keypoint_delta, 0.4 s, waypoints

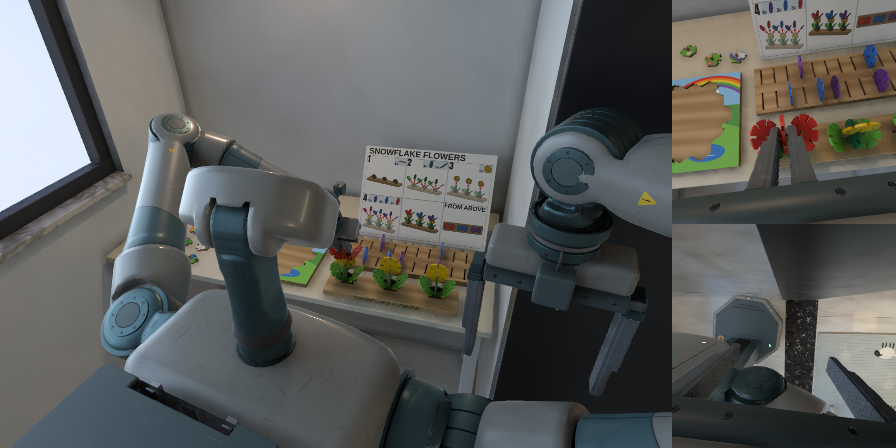R 205 424 347, 0 100 0, 90 0 -44, 128. L -15 693 963, 18 82 54, 95 0 -30, 12. Base. Camera 845, -3 54 84, 100 5 0

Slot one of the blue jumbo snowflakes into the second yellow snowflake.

R500500500 L500491500
